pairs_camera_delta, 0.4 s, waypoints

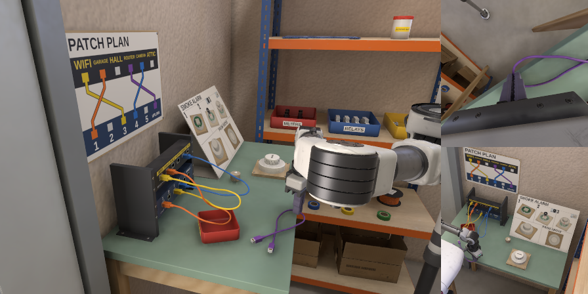R 230 184 886, -3 92 38, -64 27 -72, 3. Camera 1407, 0 -93 -37

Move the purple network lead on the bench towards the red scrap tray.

position x=-44 y=-134 z=+31 rotation rx=+3.5 ry=-23.5 rz=-3.4 grip=-3
